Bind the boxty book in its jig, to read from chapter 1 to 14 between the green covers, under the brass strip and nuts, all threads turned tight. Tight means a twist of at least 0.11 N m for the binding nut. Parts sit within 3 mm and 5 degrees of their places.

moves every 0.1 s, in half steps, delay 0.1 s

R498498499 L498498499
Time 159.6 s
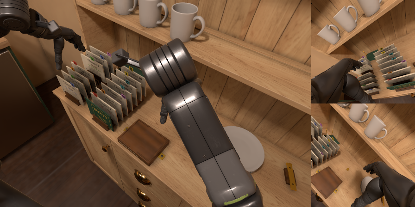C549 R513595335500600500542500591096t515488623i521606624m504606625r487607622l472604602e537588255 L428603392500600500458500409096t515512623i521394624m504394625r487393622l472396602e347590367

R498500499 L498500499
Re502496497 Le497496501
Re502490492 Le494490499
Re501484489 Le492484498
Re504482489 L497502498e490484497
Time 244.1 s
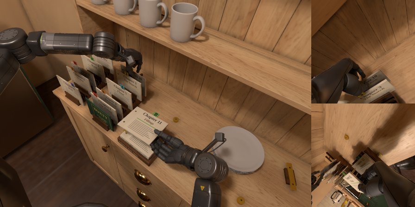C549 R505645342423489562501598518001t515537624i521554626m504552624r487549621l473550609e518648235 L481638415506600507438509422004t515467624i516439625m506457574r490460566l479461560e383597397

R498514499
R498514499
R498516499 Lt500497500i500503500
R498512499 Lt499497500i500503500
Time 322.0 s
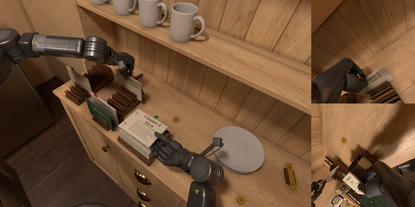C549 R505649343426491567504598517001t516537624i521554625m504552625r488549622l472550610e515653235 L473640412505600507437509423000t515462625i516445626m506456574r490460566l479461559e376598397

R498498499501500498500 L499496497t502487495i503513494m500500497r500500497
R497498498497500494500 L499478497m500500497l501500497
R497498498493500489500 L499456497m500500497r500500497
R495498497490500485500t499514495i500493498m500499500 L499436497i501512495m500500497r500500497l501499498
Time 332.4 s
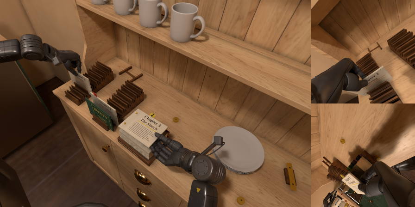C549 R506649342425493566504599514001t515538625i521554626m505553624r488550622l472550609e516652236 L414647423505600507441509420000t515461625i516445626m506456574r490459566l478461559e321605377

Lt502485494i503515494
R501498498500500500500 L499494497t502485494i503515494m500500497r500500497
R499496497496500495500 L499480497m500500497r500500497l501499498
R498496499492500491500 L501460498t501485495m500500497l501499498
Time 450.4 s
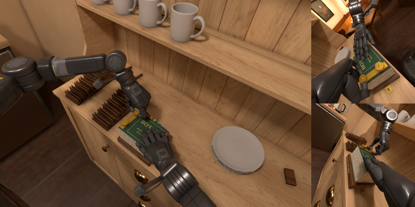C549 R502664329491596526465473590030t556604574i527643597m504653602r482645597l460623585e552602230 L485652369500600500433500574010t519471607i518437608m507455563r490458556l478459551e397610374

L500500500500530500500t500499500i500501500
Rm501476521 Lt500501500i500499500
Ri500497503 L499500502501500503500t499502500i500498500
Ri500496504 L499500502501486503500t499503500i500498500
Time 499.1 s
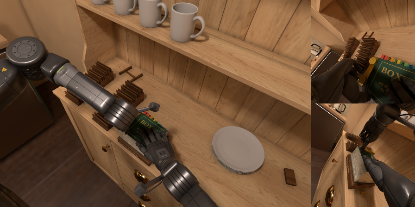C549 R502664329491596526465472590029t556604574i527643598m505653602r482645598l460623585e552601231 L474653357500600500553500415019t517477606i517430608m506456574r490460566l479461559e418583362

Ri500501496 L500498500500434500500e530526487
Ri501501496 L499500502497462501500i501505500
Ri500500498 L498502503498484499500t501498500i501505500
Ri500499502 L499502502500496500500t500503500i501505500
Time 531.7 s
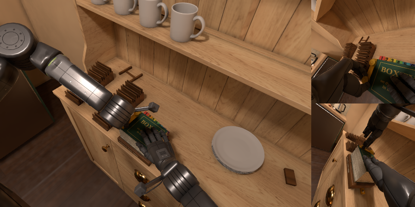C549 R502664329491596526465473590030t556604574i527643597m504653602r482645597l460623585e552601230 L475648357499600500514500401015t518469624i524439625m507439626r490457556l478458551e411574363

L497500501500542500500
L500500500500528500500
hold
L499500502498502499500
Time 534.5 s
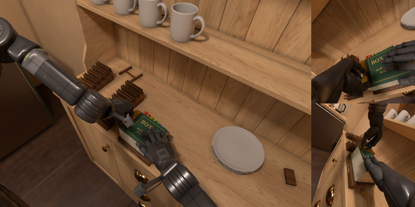C549 R502664329491596526465473590030t556604574i527643597m504654602r482645597l460623585e552601230 L475648356499600500454500411012t515468624i524439626m502442625r490457556l478458551e396574369

Rm501478519 L501500503500516500500
L501500503500528500500
Rm501479518 L501500503498522499500
Lt500468485i495522491m502515492
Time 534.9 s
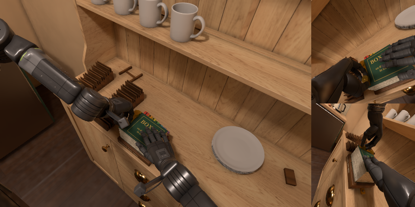C549 R502664329491596526465473590030t556604574i526643597m504654602r482645597l460623585e552601230 L474648357500600501443500418012t518467624i525438626m503442625r490457556l478458551e393575370

Ri501499501
Rm501478518
L501500503500504500500t498467484
Ri500499502 L501500503498516499500e488496500
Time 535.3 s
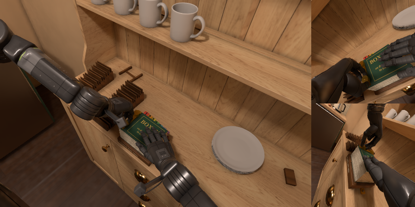C549 R502664329491596526465473590030t556604574i527643597m504654602r482645597l460623585e552601230 L474648357500600501442501419013t517468624i523437626m503442625r490457556l478458551e393575370

L501500503498528499500
Ri500499501 L501500503498522499500
hold
Lt497468484i497523490
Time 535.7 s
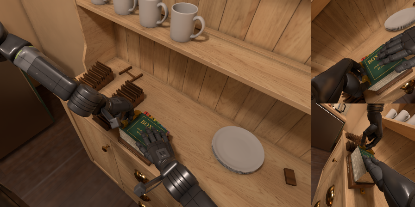C549 R502664329491596526465473590029t556604574i527643597m504653602r482645597l460623585e552601230 L474648357500600500432500427013t517468624i523437626m502442625r490457556l478458551e389575371

hold
L501500503499504502500
L501500503499516502500t496467484i499524490
L501500503498528499500
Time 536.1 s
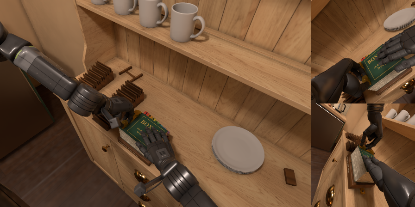C549 R502664329491596526465473590030t556604574i527643597m504653602r482645597l460623585e552601230 L474648357499600501429500430013t517468624i520437626m502443625r490457556l478458551e389575371

L502500501498522499500
Lt501469485m503512493
hold
hold
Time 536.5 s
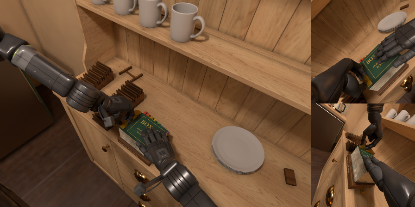C549 R502664329491596526465473590029t556604574i527643597m505653602r482645597l460623585e552601230 L474648358500600501423500436000t506455618i521440625m506447623r490457556l478458551e386576372

Ri500499501 L499500493t512480491i499521492m499513493
L495500493500506500500t511486494m497515493
Rm499479519 L493498492498520499500t511486494
Ri499499502 L493500489497528501500t510485493i498519492m495517491
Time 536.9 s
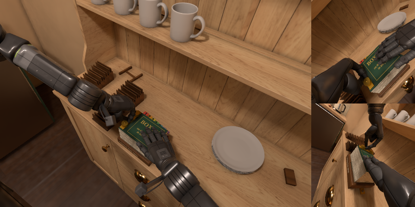C549 R502664329491596526465472589029t556604574i527643597m506653602r482645597l460623585e552601230 L475648358500600501419501441000t508449616i522444625m510444625r490457556l478458551e385576372

L494500490497522501500t510484493m495518491
Rm499479518 Lt510484492m495519490
Ri499499501m499480518 Lt510484492i496520492m496520490
Rm498480518 Lt510483491m497522488
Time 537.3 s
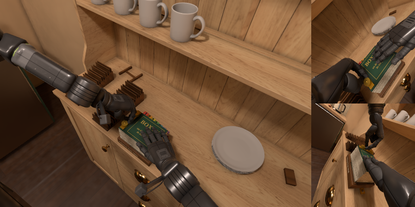C549 R502664329491596526465472589030t556604574i527643597m506654602r482645597l460623585e552601230 L476648358500600501414500449000t509448617i524446625m508443626r490457556l478458551e383577373

L491502492t509484492m496521489
Rm498478518 L495502497
Ri499499501 L499500502500502500500t509485492
L497492501t509485493i494517493m497521489
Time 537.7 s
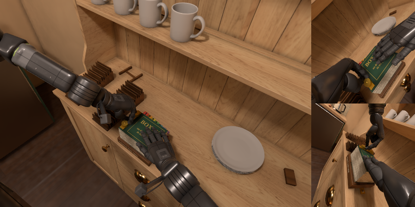C549 R502664329491596526465472589030t556604574i527643597m505653602r482645597l460623585e552601230 L477648359500600501414501449000t510448618i525449625m508443627r490457556l478458551e383577373

Rm498479518 L496484500t508486493i495514493m497520489
L494476499t507497499i498505497m498511493r500501502l500501501
L496478500499496502500t506516505i501490501m499495498r500502506l501502506
L502484505500484500500t504528506i503474505m500487498e512480491
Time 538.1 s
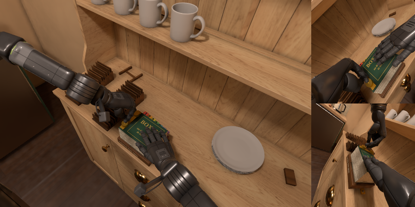C549 R502664329491596526465473590030t556604574i526643597m503653602r482645597l460623585e552601230 L476644358500600501414501448000t511450619i522455622m507443626r490458558l478459553e382575372

Ri501499501 L507494511500468500500t504527506m500486499
Rm500479518 L512496516499448502500i501483502r500500502
L514494520499432502500m500496500r500500502l500500502
Ri501499501m500479518 L516492521500424500500t501502500i499496500r500500502e571482476
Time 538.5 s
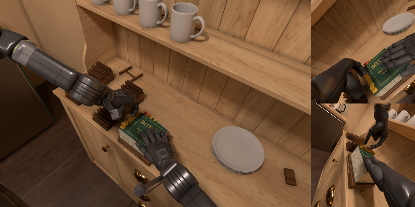C549 R502664329491596526465473590030t556604574i526643597m504654602r482645597l460623585e552601230 L478643361500600500437500423031t514476625i524431626m507429625r490459563l479460557e391572369

L514494520500422500500r500500502l500500502e577484470
Ri501499501m500479518 L512496519500422500500e575490469
L511500518500422500500r500501501e574502471
L511502518500424500500r500501501l501501501e571510471
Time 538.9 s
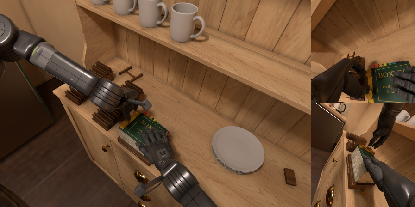C549 R502664329491596526465473590030t556604574i527643597m504654602r482645597l460623585e552601230 L481642364500600500487500401032t515477625i524430625m507429625r490459565l478460559e406570364

Ri501499502 L512504516500422500500e570516470
L510506515502424501500e567524471
Rm500478518 L510504515502424501500e563542478
L510504515500424500500e555564488
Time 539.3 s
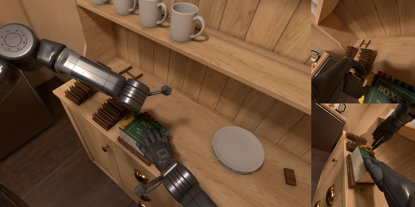C549 R502664329491596526465473590030t556604574i527644597m504654602r482645597l460623585e552601230 L483643367499600500542500409032t515477625i524429625m507429625r490460566l479461560e419576358

Ri501498503 L508504514500428500500e549574491
L505506512500444500500e537562491
Ri500497504m500478519 L504504509500460500500
Ri501500500 L502502505500480500500
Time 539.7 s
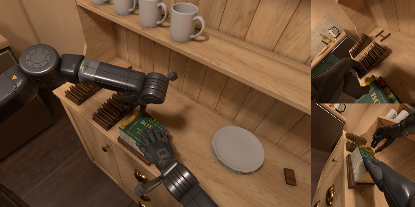C549 R502664329491596526465473590029t556604574i527643598m505653602r482645597l460623585e552601231 L485644369499600499576500435032t515477625i524429625m507429625r490460566l479461560e427588356

Ri500500499
hold
Ri500498502
Ri500499500
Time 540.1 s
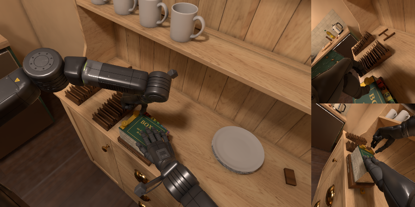C549 R502664329491596526465473590030t556604574i527644597m505653602r482645597l460623585e552601231 L485644369499600500577500437032t515477625i524429625m507429625r490460566l479461560e428588356

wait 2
R498520499m499478519
Ri500501499
R499520502
Ri499499502
Ri500499502
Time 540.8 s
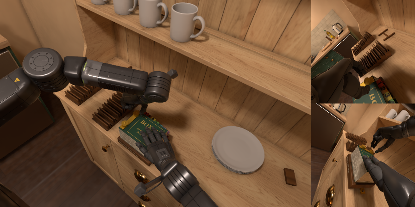C549 R502664329491596526465473590030t556604574i527644595m505654602r482645597l460623585e552601231 L485644369499600500577500437032t515477625i524429625m507429625r490460566l479461560e428588356

hold
Ri500500501
hold
L499506502
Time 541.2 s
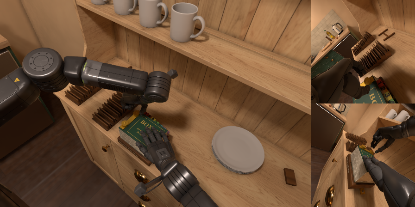C549 R502664329491596526465472589030t556604574i527644597m505653602r482645597l460623585e552601231 L485644369499600500577500437032t515477625i524429625m507429625r490460566l479461560e428588356

Ri499498502 L497514501501498498500
Ri499497503 L497520501
Ri499498502 L496522502
Ri500500499 L499516502
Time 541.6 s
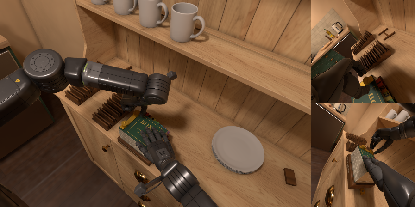C549 R502664329491596526465472589029t556604574i527643597m504653602r482645597l460623585e552601231 L485647369500600500578500437032t515477625i524429625m507429625r490460566l479461560e428590356

hold
hold
L498500503
hold
hold
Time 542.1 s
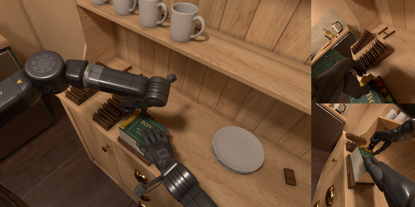C549 R502664329491596526465472589030t556604574i527643596m504653602r482645597l460623585e552601231 L485648369500600500578500437032t515477625i524429625m507429625r490460566l479461560e428590357

Ri500500501
L500502504
hold
hold
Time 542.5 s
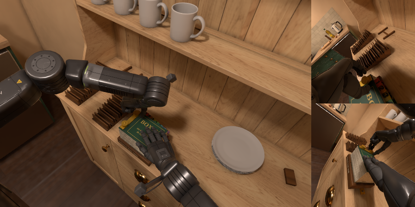C549 R502664329491596526465472589030t556604574i527644597m504653602r482645597l460623585e552601231 L485649369500600500578500437032t515477625i524429625m507429625r490460566l479461560e428591357

Ri500500499
Ri500501499
Ri501500500m499479518
Ri500499501 L499498502
Ri500499501 L498498499t500496500i500503500m500503500
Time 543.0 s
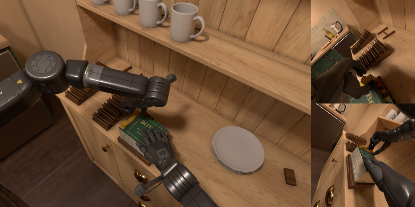C549 R502664329491596526465472589030t556604574i527644596m504653602r482645597l460623585e552601231 L485649369500600500578500437032t515477625i524429625m507429625r490460566l479461560e428591357

Lt500494500i500505500m500504500
L499498502m500504500
Lt500495500i500505500m500505500
Lt500495500i500505500m500504500
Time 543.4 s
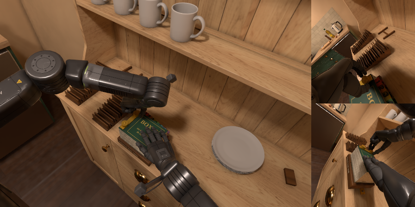C549 R502664329491596526465472589030t556604574i527644596m504653602r482645597l460623585e552601231 L485648369500600500578500437023t515471625i524434625m506433625r490460566l479461560e428590356

Li500505500m500505500
Lt500498499i500501500m500501500
Lt501487496i499505498m499506498r500500499l500499498
Lt502475491i498511496m499511495r500500497l500500497
Lt503469487i498515495m499514493l501500497
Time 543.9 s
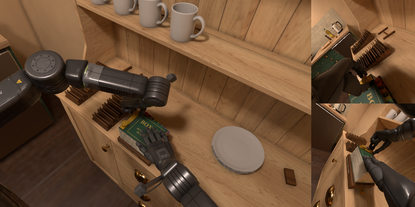C549 R502664329491596526465472589030t556604574i527644596m504653602r482645597l460623585e552601231 L485648369500600500578500437017t515469624i524437625m506436625r490460565l479461559e428590356

L498500503i498514495r500500497l501500497
Li497515495m500515494r500500497
L498500503499504502500l501500498
L498500503499518502500r500500497l500500498
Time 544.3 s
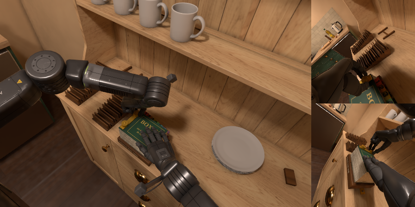C549 R502664329491596526465472589030t556604574i527644596m504653602r482645597l460623585e552601231 L485648369500600500578500437015t515467624i524438625m506437625r490460561l479461555e428590356

L496500502500534500500l500500498e482498515
Rm498479518 L496500502498542499500e474502522
L498500503498540499500r500499498l500499498
L498500503498524499500
